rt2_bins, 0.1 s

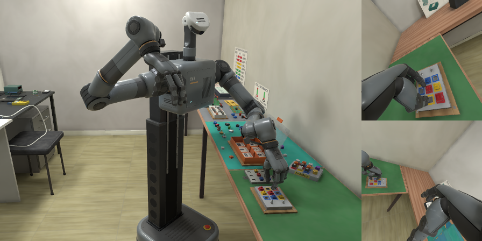R 353 -459 434, 0 0 -100, 100 0 0, 96, tips 17 -13 122, 29 106 123, 6 107 125, -18 107 121. L 583 -103 62, -8 6 -99, -92 39 10, 11, tips 17 -29 123, 25 -68 126, 6 -44 75, -13 -41 67. Base. Camera 918 -1036 644, -62 71 -34, 74 67 2

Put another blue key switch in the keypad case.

0 128 128 128 128 128 128 0 128 128 128 128 128 128 128 128 128 128 128 128 128 128 128 128 128 128 231 128 128 128 128 128 128 128 128 128 128 128 128 128 128 128
